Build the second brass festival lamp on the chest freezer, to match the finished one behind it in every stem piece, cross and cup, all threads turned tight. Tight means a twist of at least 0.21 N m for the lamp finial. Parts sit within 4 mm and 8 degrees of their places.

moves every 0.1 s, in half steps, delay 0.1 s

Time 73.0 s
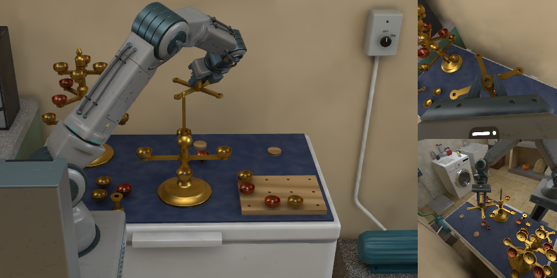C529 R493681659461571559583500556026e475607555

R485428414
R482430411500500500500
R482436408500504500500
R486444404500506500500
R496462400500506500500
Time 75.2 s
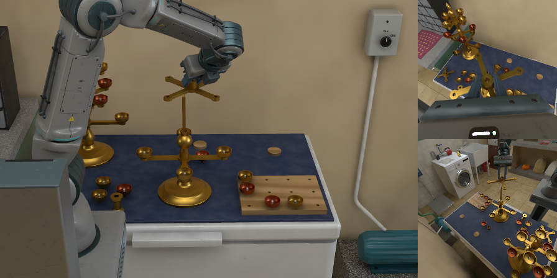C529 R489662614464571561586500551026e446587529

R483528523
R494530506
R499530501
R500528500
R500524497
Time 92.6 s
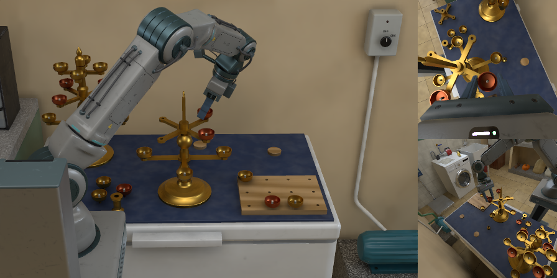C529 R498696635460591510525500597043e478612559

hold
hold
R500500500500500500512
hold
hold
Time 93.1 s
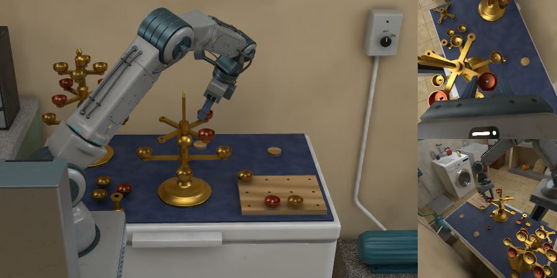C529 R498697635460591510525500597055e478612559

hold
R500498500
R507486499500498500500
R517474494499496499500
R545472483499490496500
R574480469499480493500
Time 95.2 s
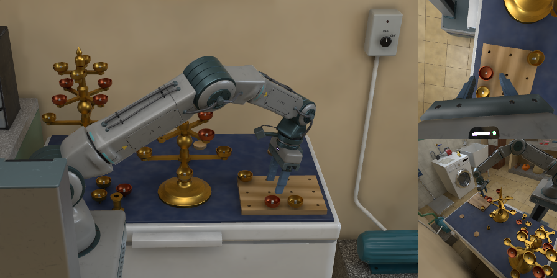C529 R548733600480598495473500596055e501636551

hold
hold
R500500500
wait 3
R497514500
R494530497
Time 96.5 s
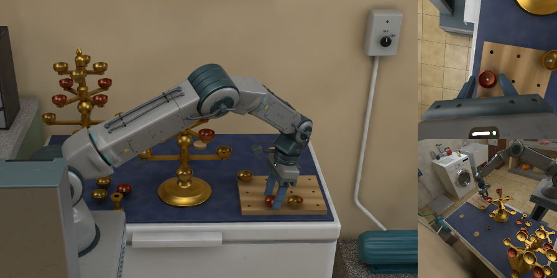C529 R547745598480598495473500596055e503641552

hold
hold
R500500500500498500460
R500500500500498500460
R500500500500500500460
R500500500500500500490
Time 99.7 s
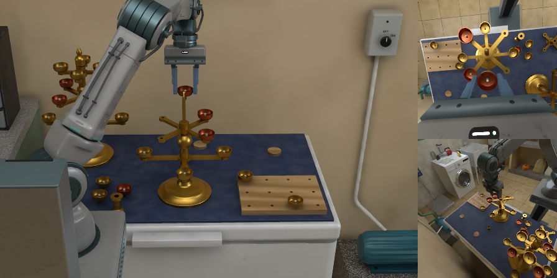C529 R483680635502598478400500493043e466605563

R441522511501474501500e490498507
R462514504500482500500e497502506
R480508503500490500500
hold
R497500500
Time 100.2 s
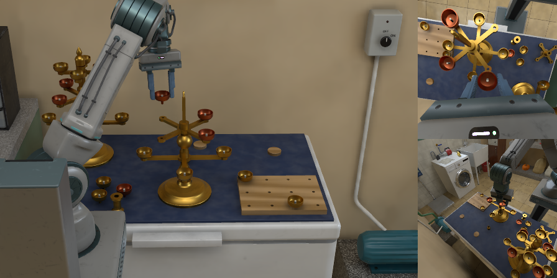C529 R470685637506598479404500473043e463605565

hold
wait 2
R504514484
R507530473
R507540476
R504542487
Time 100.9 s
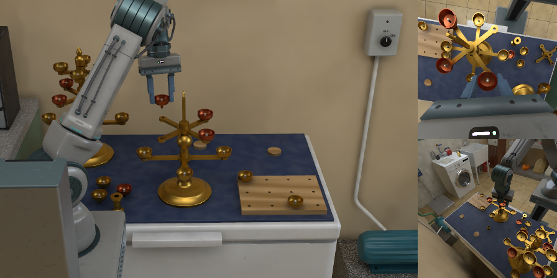C529 R470689635506598479404500473043e463604563

R501540496
R499530499
R499516499
hold
hold
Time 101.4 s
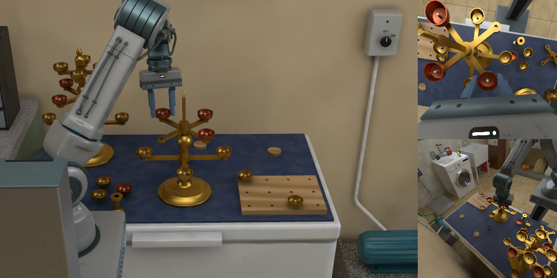C529 R470697633506598479404500473043e465606564

hold
R500500500500500500512
hold
hold
hold
R499490501
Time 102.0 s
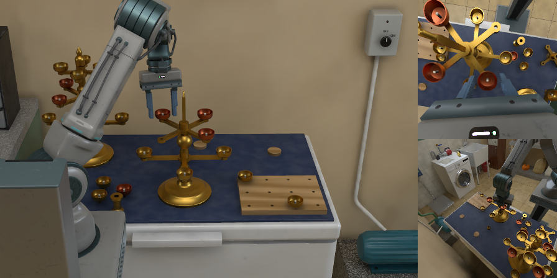C529 R470697633506598479404500473055e465606564

R499474504
R482460501497494500500
R455452494496486499500
R429464483492478497500e468478493
R412492471489472494500e469482500
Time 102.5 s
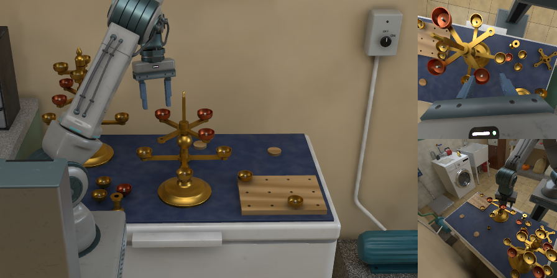C529 R464689632508597478406500466055e461603563

R417526467489468494500
R428552467489470494500
R441570469490474496500
R453584470492476497500
R466592472494480497500
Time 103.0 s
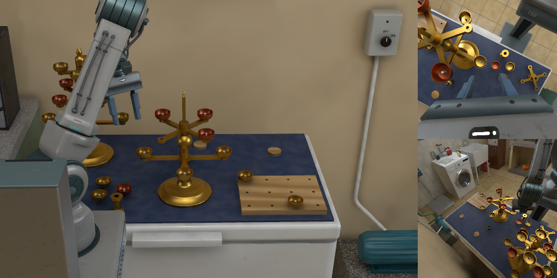C529 R445700624520594472418500443055e455601566

R476594473496482496500e508532542
R486596474496484496500
R492598477496486499500
R496590479497488497500
R500572483499490499500
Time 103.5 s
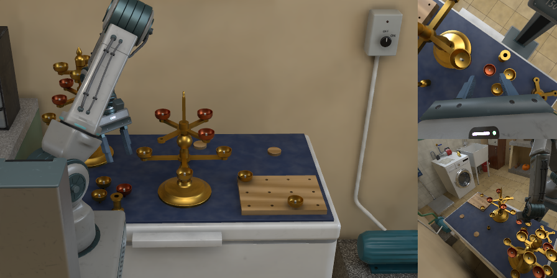C529 R441725618527592471427500431055e456610578

R501550487499492499500
R503530492e508518514
R501514496
hold
hold
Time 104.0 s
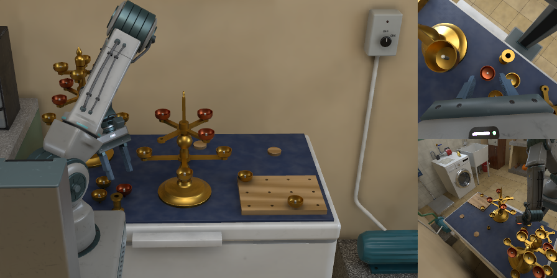C529 R441735615529591472430500428055e457616584

hold
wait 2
R504512496
R509528492
R511540489
R513544487
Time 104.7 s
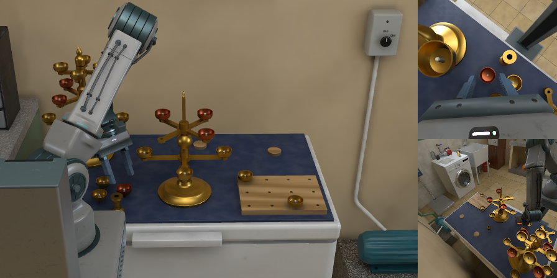C529 R442739614529591472430500428055e458617585

R513538487
R509528492
R504514496
R501504499
hold
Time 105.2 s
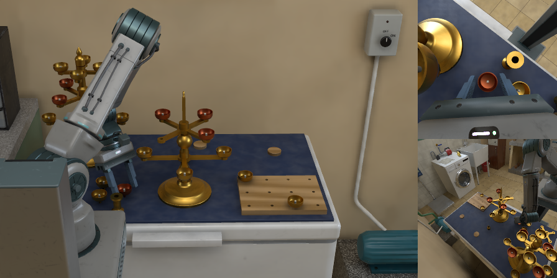C529 R444746612529591472430500428055e459622589

hold
R500500500500500500460
R500500500500500500460
R500500500500500500460
R500500500500500500490
R500496500500500500490
R500480500500500500490
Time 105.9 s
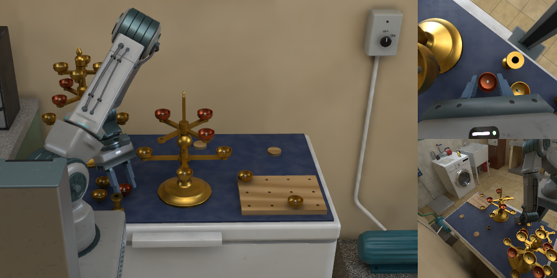C529 R445746612529591472430500428043e459622588

R499458499e500472475
R487430490500496500500e492452458
R476410481500494500500e480436443
R475396477500494500500e472428432
R483394480500494500500e472430426
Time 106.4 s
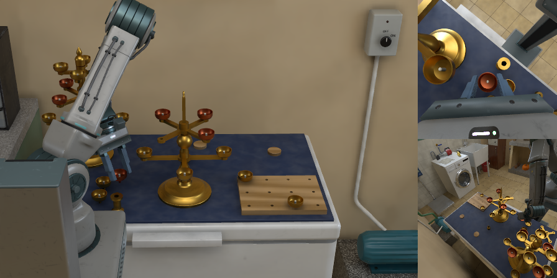C529 R441730609530592473432500426043e457612580

R507396490500498500500e478440424
R533398502497504500500
R557406512497506500500
R571414514500506500500
R579420509500506500500
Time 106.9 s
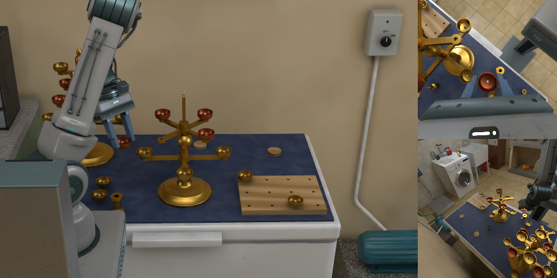C529 R448704609529592472432500427043e452597561

R581424502
R572436496
R558450493
R537468495
R520484497
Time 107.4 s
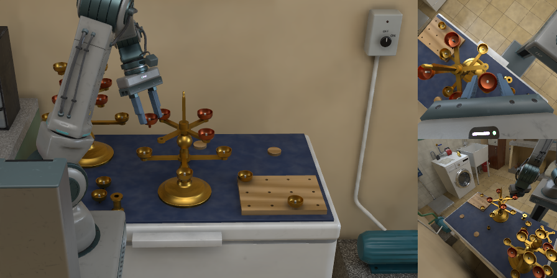C529 R466687608529592472430500428043e449592549

R507494499
hold
hold
R500500500
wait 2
R510506490e507500493
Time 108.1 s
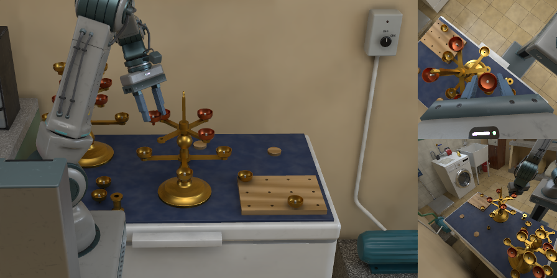C529 R467686608529591472430500428043e449591547

R520512480
R527520473
R526526475
R516530485
R506530494
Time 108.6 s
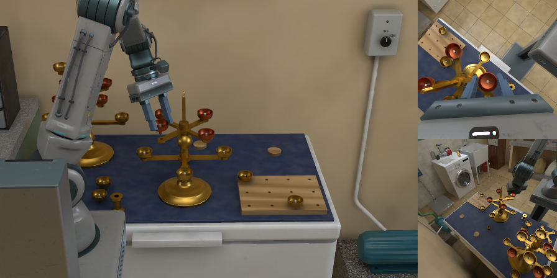C529 R472691603529591472430500428043e450591545

R500528500
R499522501
R500514500
hold
hold
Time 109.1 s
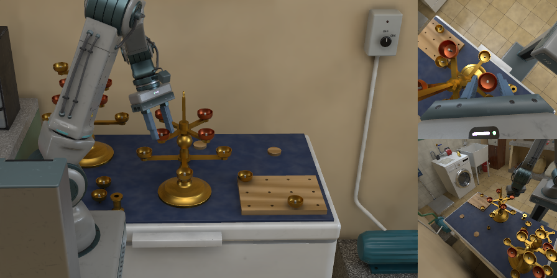C529 R473696603529591472430500428043e453593548

hold
R499500499500500500512
hold
R500500500
hold
R497494503
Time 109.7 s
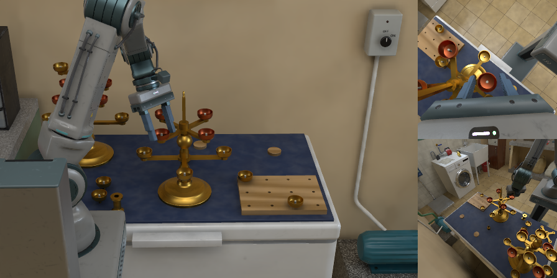C529 R473696603529591472430500428055e453593547

R491482508
R480474520
R457484537499500499500
R436506544e510518541
R425532529e510520547
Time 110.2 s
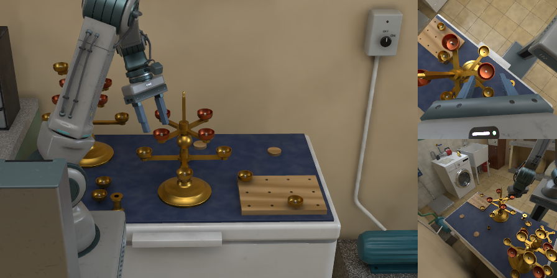C529 R466693608530591471430500428055e452593549

R425554504e504518541
R431566478e498514535
R439574464e500514531
R448576459e503516531
R454580459
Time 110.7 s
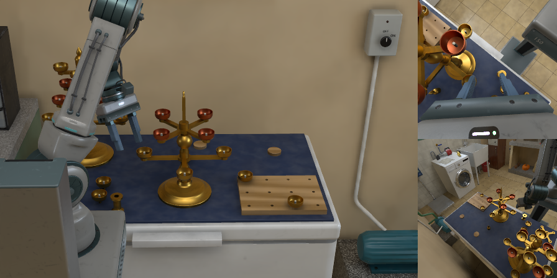C529 R448709606530591471430500428055e453597560

R458582463
R462578470501500501500
R472564480
R483546489
R490526496
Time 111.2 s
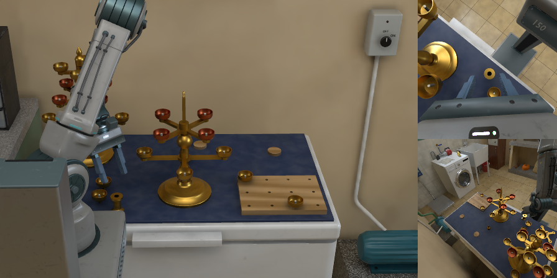C529 R439728598530591472430500428055e454604572

R496514499
hold
hold
hold
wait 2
R504512496500500500497
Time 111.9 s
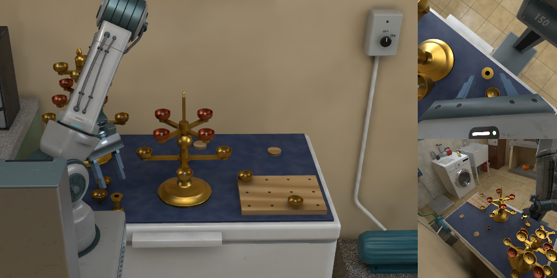C529 R438731598529591472430500428055e454606575

R510526493e515516513
R514538489
R516544487
R511538486
R507526490
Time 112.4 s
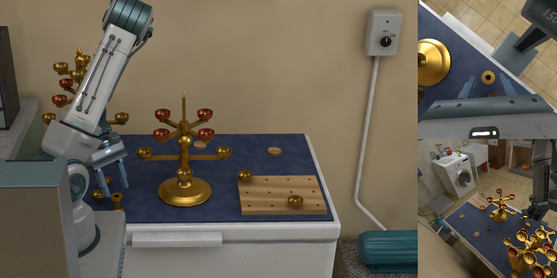C529 R441738596529591472430500428052e457610579

R506514494
hold
R500500500
hold
R499500501500500500460
R500500500500500500460
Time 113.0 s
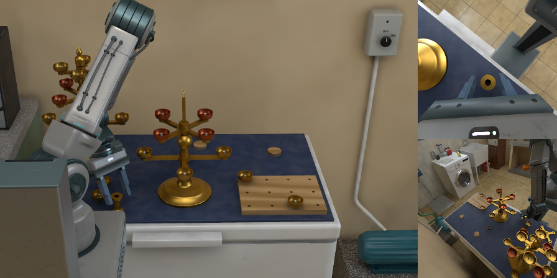C529 R442742594529591472430500428052e457612580

R500500500500500500460
hold
R500496500
R500482500
R501460501
R504432510
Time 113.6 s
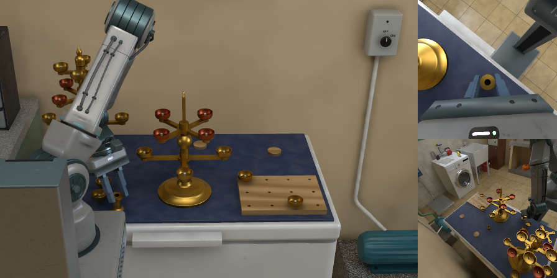C529 R442740594529591472430500428033e457611579

R510412518e492450435
R515402527e490452431
R521402533
R524404538
R528408543
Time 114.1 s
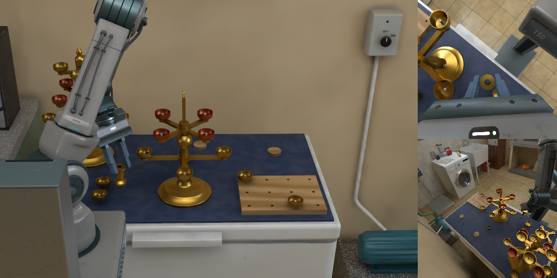C529 R445718600529591472430500428033e454599564

R534410543
R539410543
R545412543e499490476
R548414540e506494483
R554416537
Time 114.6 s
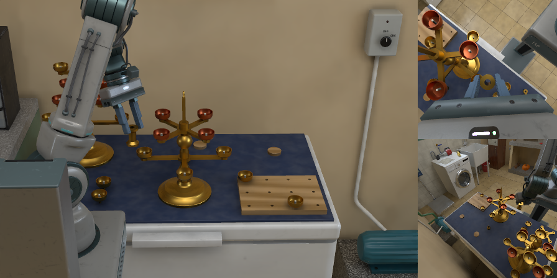C529 R454694611529591472430500428033e450594554

R555416536
R556416534
R559416531
R561416527
R559420526
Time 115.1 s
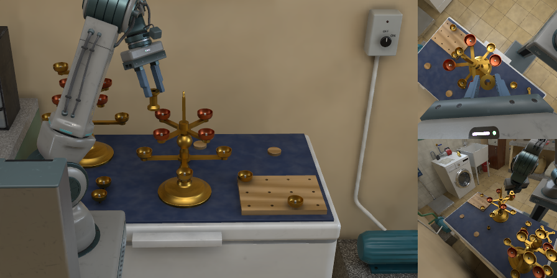C529 R468672620529591472430500428033e452593552

R548430520e517510509
R535446516
R523466509
R511482506
hold
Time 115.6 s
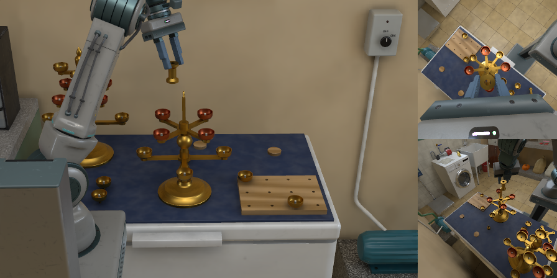C529 R480656624529591471430500428033e455595554

R501498501
hold
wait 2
R510502487
R521506476
R531512466
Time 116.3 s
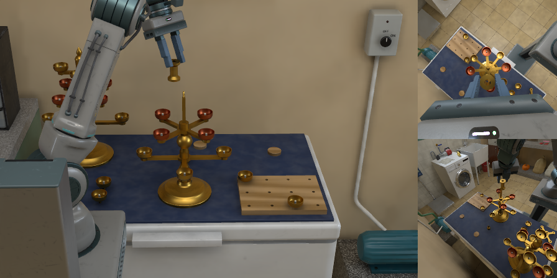C529 R481655624529591471430500428033e455595554

R533518468
R521526479
R509528492
R501528499
R500528500
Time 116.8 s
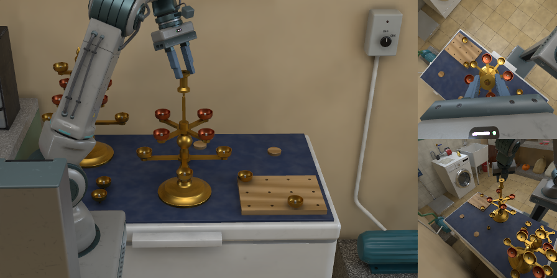C529 R487661618529591472430500428033e455594549

R500526500
R499522499
R499512499
hold
hold
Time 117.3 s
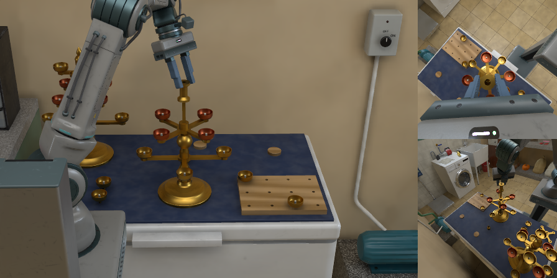C529 R487667618529591471430500428033e456594550

R500516500
R499534501
R500552500e520512509
R500562500e524514510
R500556500
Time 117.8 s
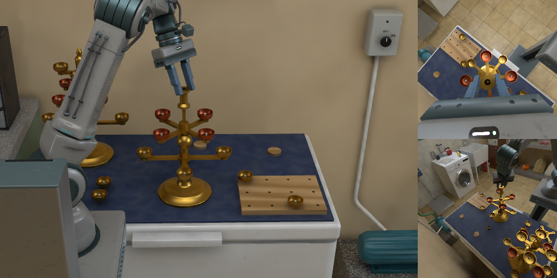C529 R487673618530591471430500428033e458596551

R500540500
R497526500
R499518499
R500508500
hold
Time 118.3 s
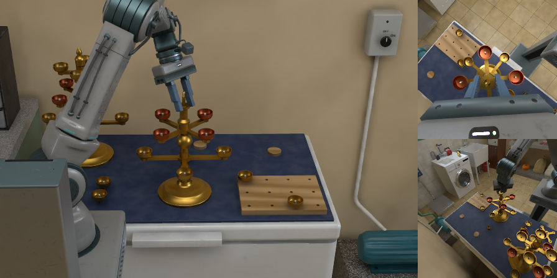C529 R487684618529591471430500428033e461598553

hold
R501504501500500500519
hold
hold
hold
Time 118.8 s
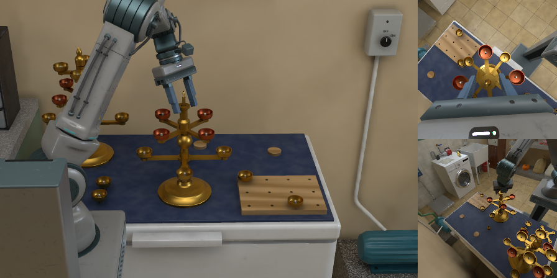C529 R487684618530591471430500428052e461598554

R494490503
R487476510
R467474524501500501500
R439488538503502503500
R416512546504502504500
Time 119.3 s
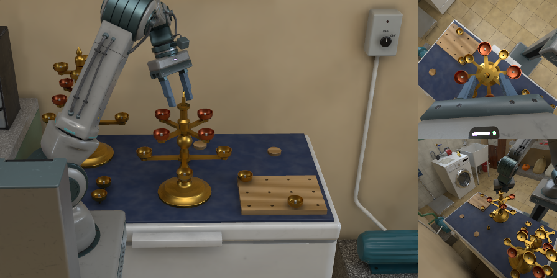C529 R482680621529592472430500428052e460598554

R405530543504502504500e496516541
R399542532503502506500e496516538
R399548521504502507500e490514535
R400552509506502506500e484508527
R400556495506502506500e483504523
